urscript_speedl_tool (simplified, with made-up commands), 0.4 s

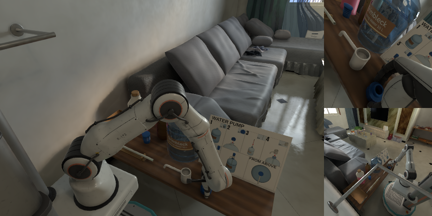R 190 910 623, 0 100 0, 14 0 99, 59, tips 21 25 177, 33 105 178, 9 105 178, -14 57 94, -30 56 85. Camera 1415, -2 54 84, 100 5 0

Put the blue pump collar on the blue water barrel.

speedl(in_tool([0.000, 0.000, 0.000, 0.00, 0.00, 0.00]), a=5)
rq_move(185)
set_thumb([0.000, -0.001, 0.000])
set_index([0.000, -0.007, 0.000])
set_middle([0.000, -0.007, 0.000])
set_ring([0.000, 0.000, 0.000])
set_little([0.000, 0.000, 0.000])
